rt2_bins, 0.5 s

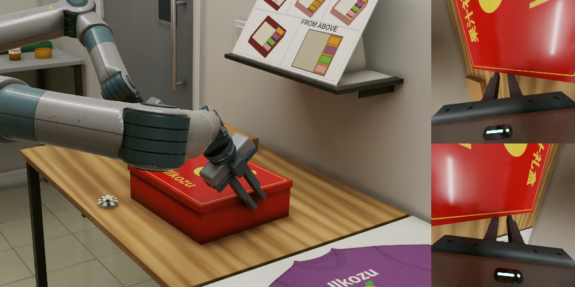R 648 -389 84, 61 6 -79, 79 3 61, 21. L 628 -43 81, 60 0 -80, -80 -6 -60, 21. Base. Camera -214 -1501 714, 53 78 -33, 83 -55 2

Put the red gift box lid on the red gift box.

0 128 128 124 128 128 128 213 128 128 124 128 128 128 213 128 128 128
